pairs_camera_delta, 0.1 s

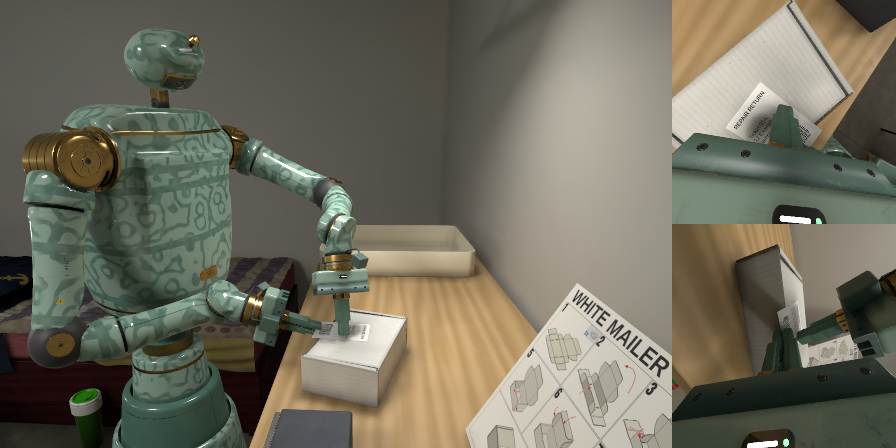R -45 223 924, 96 27 6, 28 -93 -23, 3. L 16 217 887, 7 98 -17, -96 2 -28, 0. Base. Camera 502, -1 -97 -23

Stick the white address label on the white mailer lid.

R: position x=+4 y=+13 z=-1 rotation rx=-0.5 ry=-0.2 rz=+2.7 grip=-3 | L: position x=-20 y=+4 z=+7 rotation rx=+1.6 ry=+0.0 rz=+3.7 grip=+1
